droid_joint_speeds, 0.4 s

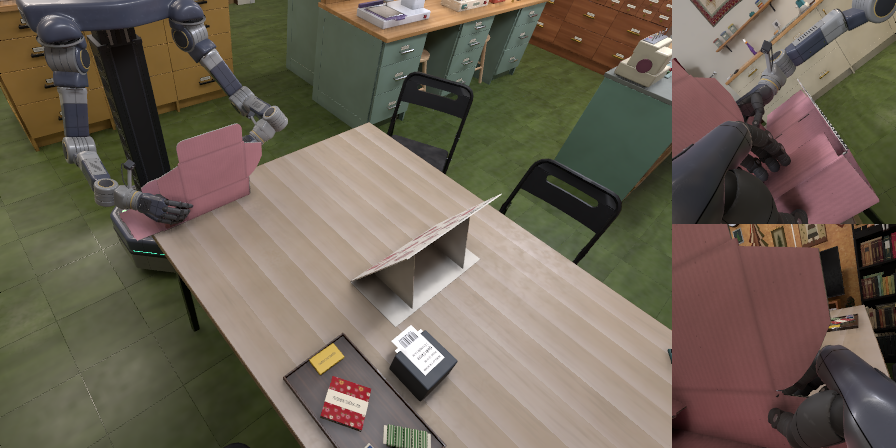R joints 37 27 -35 70 92 -46 -27, 621 -128 57, 24 84 -48, 91 -3 40, 0, tips 17 41 123, 23 54 127, 5 51 123, -12 46 120, -28 49 109. L joints 24 49 -36 62 83 -92 -75, 539 85 66, -1 -34 -94, 1 94 -34, 48, tips 15 -16 124, 21 -79 125, 4 -81 125, -12 -76 122, -27 -78 110. Torso joints 465. Base. Camera 1569 -466 992, -47 52 -71, 66 74 11

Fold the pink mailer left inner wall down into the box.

[0.00, 0.00, 0.00, 0.00, 0.00, 0.00, 0.00, 1.00, 0.000, 0.000, 0.000, 0.000, 0.000, 0.000, 0.000, 0.000, 0.000, 0.000, 0.000, 0.000, 0.000, 0.000, 0.000, -0.01, 0.02, -0.03, 0.03, -0.05, 0.00, 0.04, 0.69, 0.001, -0.005, -0.002, 0.000, 0.009, 0.000, 0.000, 0.009, 0.000, 0.000, 0.005, 0.000, -0.001, 0.006, 0.000, 0.000, 0.000, 0.000, 0.000]
